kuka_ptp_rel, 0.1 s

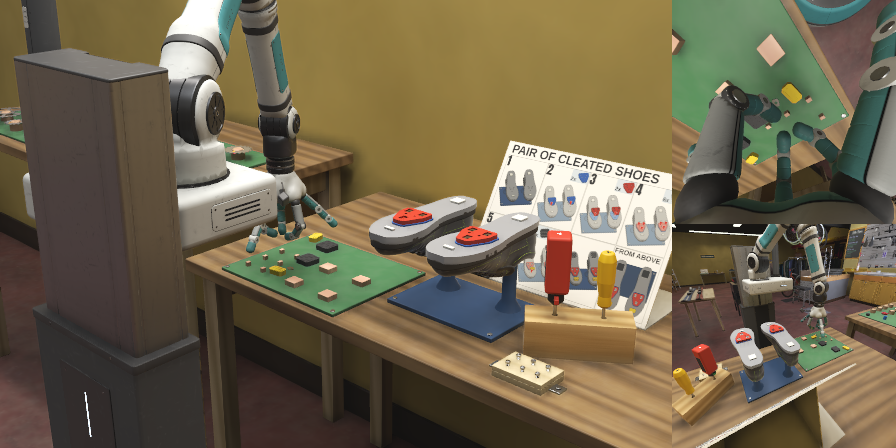R joints -28 42 116 0 22 -58, 454 212 82, -1 -1 -100, 6 100 -1, 21, tips 0 -19 133, 113 -36 129, 11 15 133, -11 15 133, -112 -36 129. Torso joints 763. Base. Camera -801 -1197 809, 66 66 -35, 70 -71 -2

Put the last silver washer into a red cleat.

PTP_REL {A1 0.19, A2 2.08, A3 -1.71, A4 -0.09, A5 -0.23, A6 -1.69}
GRIP(21.6)
